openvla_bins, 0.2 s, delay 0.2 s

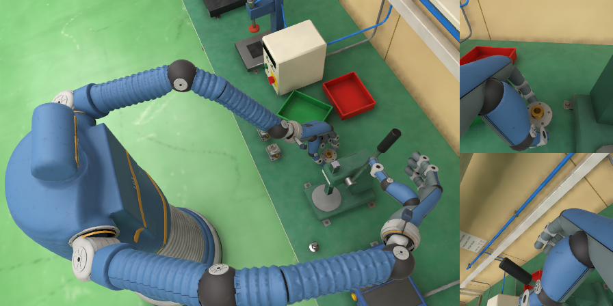R 479 27 1061, -19 -73 66, 97 -7 21, 110, tips 27 7 198, 37 142 200, 7 143 200, -22 144 194. L 422 6 1586, 45 68 58, -70 67 -24, 36, tips 26 -31 198, 27 -116 199, 11 -69 106, -18 -66 94. Camera 1507, -14 -46 -88

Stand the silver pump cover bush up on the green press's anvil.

127 128 128 128 128 128 183 128 128 128 128 128 128 128 128 128 128 128 128 112 153 117 130 132 137 35 128 128 128 128 128 128 128 127 128 128 128 128
